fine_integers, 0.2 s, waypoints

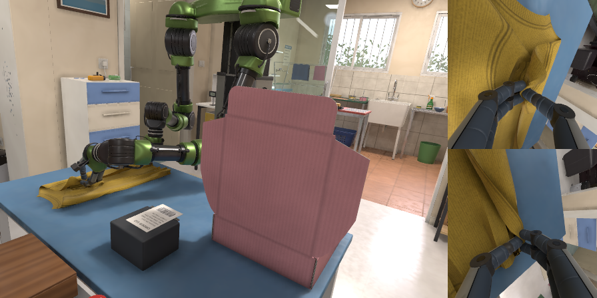R 316 -144 777, 11 -57 -81, -3 -82 57, 0, tips 0 -8 145, 12 4 147, -12 2 146. L 580 -34 788, 10 -58 -81, 28 -77 58, 0, tips 0 8 144, 12 -3 146, -12 -3 146. Base. Camera 880 909 1188, -68 -68 -28, -72 69 8
31594,-14447,77734,25245,46,1454,0,0,-836,14456,1152,363,14679,-1151,200,14562,58023,-3430,78807,24846,3929,173,0,0,831,14424,1152,-303,14639,-1152,-316,14607,0,0,0

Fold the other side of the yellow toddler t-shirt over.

31715,-14752,77688,25244,49,1451,0,0,2136,12537,1151,-2200,13129,-1151,-1972,13269,58173,-3934,78735,24845,3935,177,0,0,-2133,12533,1151,2163,13174,-1151,2079,13210,0,1,-1
